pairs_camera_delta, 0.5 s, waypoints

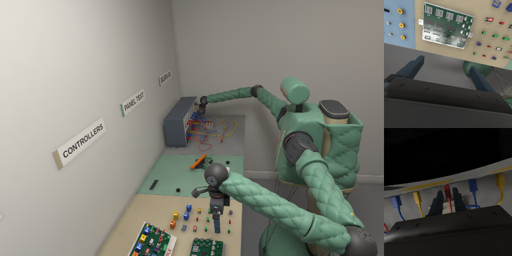R 60 -90 2454, -28 84 46, 21 -42 88, 24. L 109 360 978, 10 91 40, 21 -41 89, 110. Base. Camera 987, -10 -91 -40

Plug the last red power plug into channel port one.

R: position x=+55 y=-55 z=-42 rotation rx=-1.1 ry=-8.2 rz=-3.3 | L: position x=+0 y=+0 z=+0 rotation rx=+0.1 ry=+0.0 rz=+0.0 | base forward=+0 left=+0 turn_left=+0.0
